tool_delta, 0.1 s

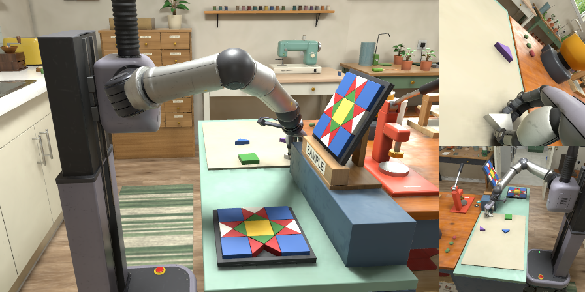R 241 443 1073, -1 100 0, 60 1 80, 18, tips 13 25 104, 20 55 105, 5 56 105, -9 34 53. Base. Camera 1269, 0 36 93, 100 0 0

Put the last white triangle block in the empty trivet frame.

R500500495500500500485t501510497i499494498m500495498r500500498 B500500500
